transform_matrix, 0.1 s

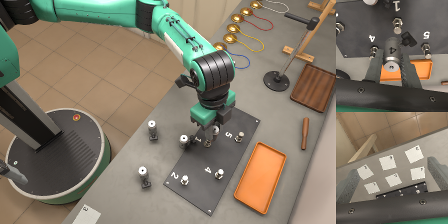R 552 -75 239, 0 0 -100, 0 100 0, 110. L 740 388 127, 25 -3 -97, 9 100 0, 27. Camera 845 105 694, -36 36 -86, 72 70 -1
right matrix: -1.000 -0.001 -0.002 0.552 -0.001 1.000 -0.002 -0.075 0.002 -0.002 -1.000 0.239; gripper: 0.110
left matrix: -0.966 0.087 0.245 0.740 0.084 0.996 -0.025 0.388 -0.246 -0.004 -0.969 0.127; gripper: 0.027

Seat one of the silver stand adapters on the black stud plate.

right matrix: -1.000 0.000 -0.002 0.552 0.000 1.000 -0.001 -0.075 0.002 -0.001 -1.000 0.239
left matrix: -0.938 -0.250 0.238 0.767 -0.244 0.968 0.057 0.372 -0.245 -0.005 -0.969 0.127; gripper: 0.000
